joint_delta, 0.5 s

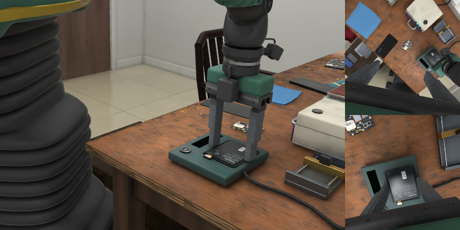R joints 28 85 64 91 -86 64 5, 520 -86 799, 0 0 -100, 83 -56 0, 69. L joints -6 25 6 91 -3 64 13, 513 110 1084, 0 0 -100, 0 -100 0, 110. Torso joints 686. Camera 491 -746 1121, -12 92 -38, 99 15 5

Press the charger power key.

R555449515637491499574432 L500498500498500504500500 T498
